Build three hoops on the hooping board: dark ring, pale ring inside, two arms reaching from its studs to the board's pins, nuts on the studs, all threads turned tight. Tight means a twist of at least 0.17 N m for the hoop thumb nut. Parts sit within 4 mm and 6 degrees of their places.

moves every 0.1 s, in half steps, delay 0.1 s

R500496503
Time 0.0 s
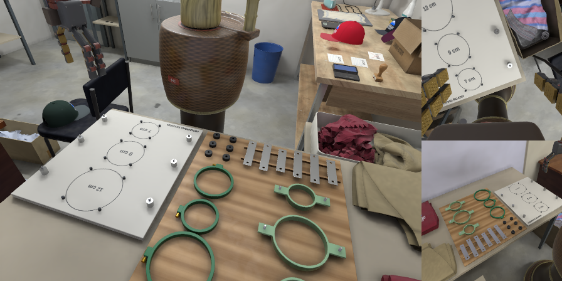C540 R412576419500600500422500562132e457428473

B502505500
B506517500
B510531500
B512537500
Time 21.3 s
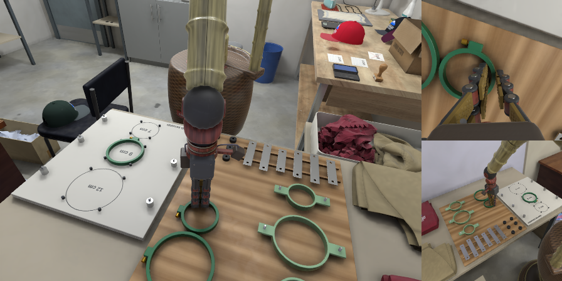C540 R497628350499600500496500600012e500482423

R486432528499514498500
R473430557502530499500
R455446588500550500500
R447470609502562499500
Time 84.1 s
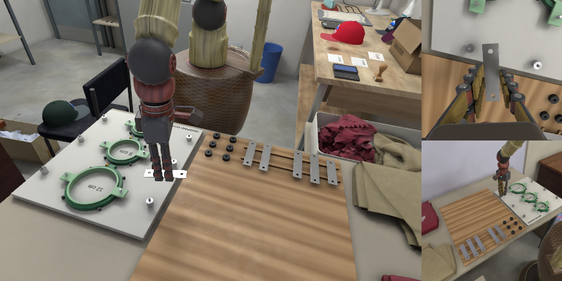C540 R466613354501600500515499599025e484474431

R421530474500532503500
R456536485498518501500
R486532498
R500516503
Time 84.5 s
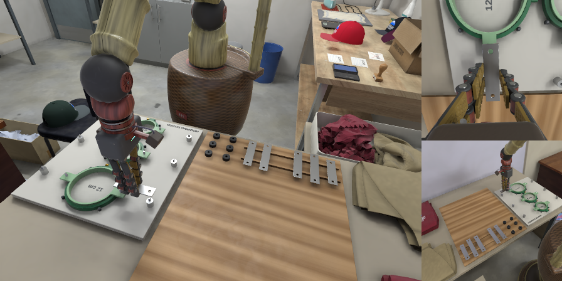C540 R456620350501600501530499595025e478481426

R501500502498500501500
hold
hold
hold
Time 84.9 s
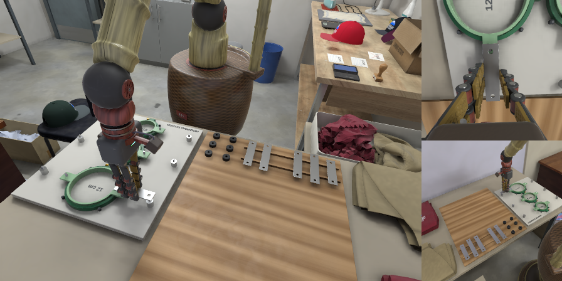C540 R456621350500600500530500595025e478481426

hold
R500500503
R498506504500498500500
R497508502
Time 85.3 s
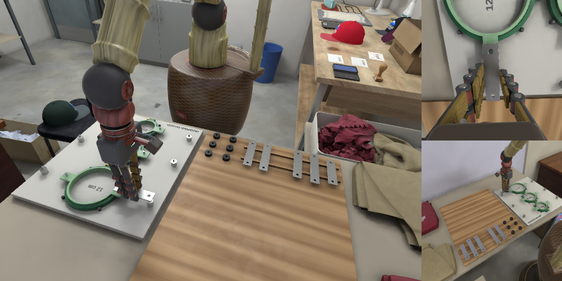C540 R456622350500600500530500596025e478482426

R498506501
hold
R502498503
R501500504
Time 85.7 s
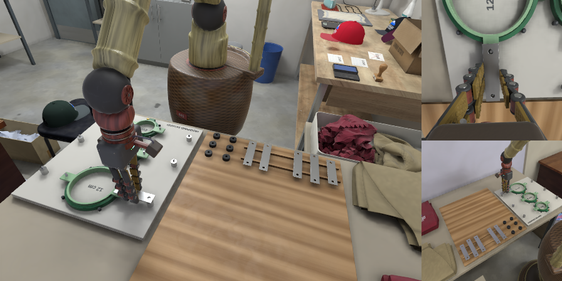C540 R456623350500600500529500596025e478482425

R500504503
R500506503
R500504503
R500502503
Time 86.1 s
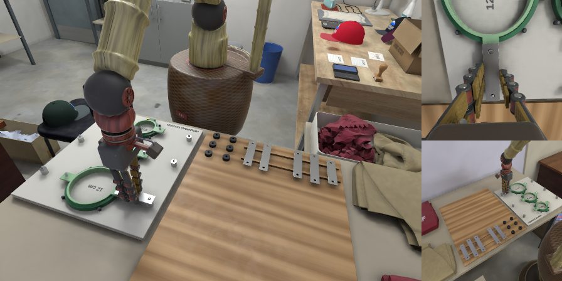C540 R456625350500600500529500596025e478483424

R500502503
hold
hold
R500498503500500500513
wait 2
